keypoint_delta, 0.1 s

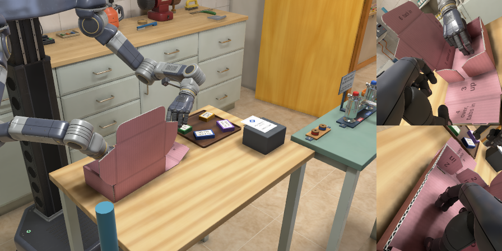R -221 723 972, 4 100 -3, 67 0 75, 57, tips 15 11 125, 24 83 125, 6 82 125, -10 40 66, -21 39 59. L -49 655 1144, -13 93 -35, 32 37 87, 26, tips 17 -19 106, 16 -75 107, 6 -44 74, -10 -40 66, -22 -39 60. Base. Camera 741, 0 48 88, 100 -1 0

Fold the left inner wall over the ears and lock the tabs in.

R500521500495500497501501504t501503500i500510500m500500500r500500500l500500500 L502501499500503504498499496t500501502i500498503m500500500r500500500l501500499 B500500500
